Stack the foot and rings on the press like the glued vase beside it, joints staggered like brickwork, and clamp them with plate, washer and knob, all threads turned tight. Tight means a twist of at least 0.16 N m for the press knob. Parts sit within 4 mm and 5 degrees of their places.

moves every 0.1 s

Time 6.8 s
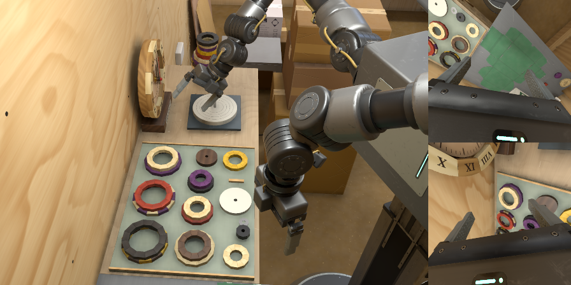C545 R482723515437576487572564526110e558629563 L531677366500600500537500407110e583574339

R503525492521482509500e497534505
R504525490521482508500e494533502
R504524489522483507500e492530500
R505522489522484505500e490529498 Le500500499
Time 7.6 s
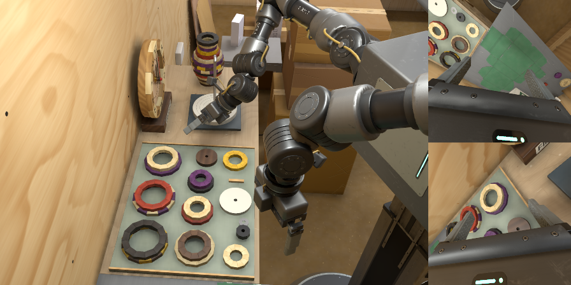C545 R485741506429571499536537585110e552653562 L531677366500600500537500407110e583574339

R507513489519487500500
R506511490517489500500e489515494
R505508491515490500500e488511493
R504506492513491500500
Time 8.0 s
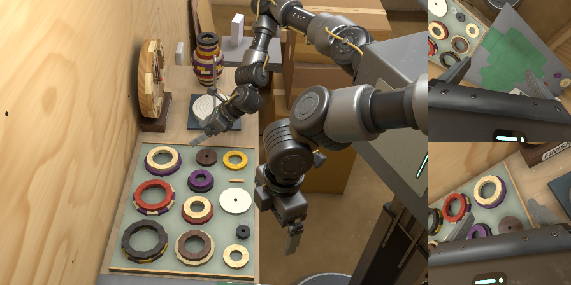C545 R488745502429570505521515597110e547660559 L531677366500600500537500407110e583574339

R505506494512492499500
R504505496510493498500
R503503496508495499500
R502503497505496500500
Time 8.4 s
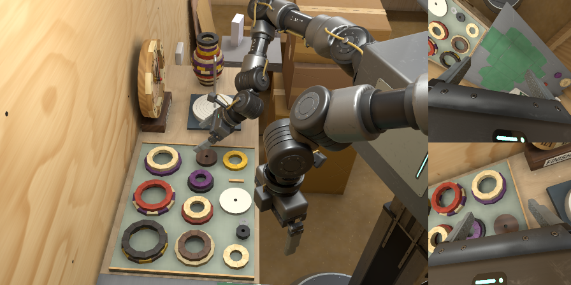C545 R489747500430571508513502599110e544663557 L531677366500600500537500407110e583574339

R502502498503498500500
hold
hold
hold
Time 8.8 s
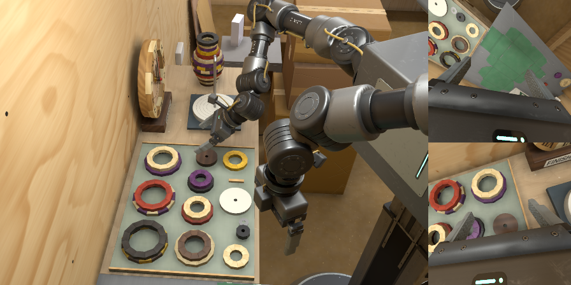C545 R489747500430570508511500599110e544664557 L531677366500600500537500407110e583574339

R504505499500500500472
R507512499
R512521498e495519492
R515526498
